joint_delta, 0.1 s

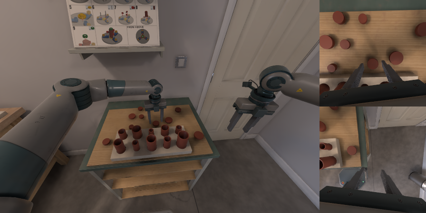R joints 101 79 -90 128 -82 97 -118, 428 -421 183, 0 0 -100, -21 -98 0, 62. L joints 92 8 -102 79 -86 78 -102, 642 -37 54, 0 0 -100, 12 -99 0, 68. Torso joints 719. Base. Camera 141 -12 594, 77 -8 -64, -10 -99 0

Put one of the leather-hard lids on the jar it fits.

L489499494500491491503500 B500500500
